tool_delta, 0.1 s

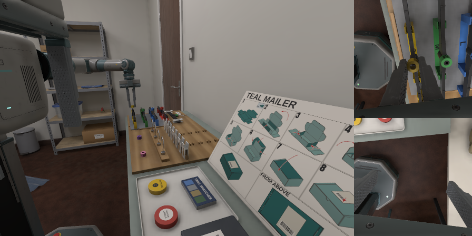R -166 75 188, 0 100 0, 6 0 -100, 128. L -299 233 1080, 5 98 -17, 95 0 30, 21. Base. Camera 352, -1 29 96, 100 3 0

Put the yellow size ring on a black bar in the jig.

R500500500500500500500 L494501510500500501479 B500500500
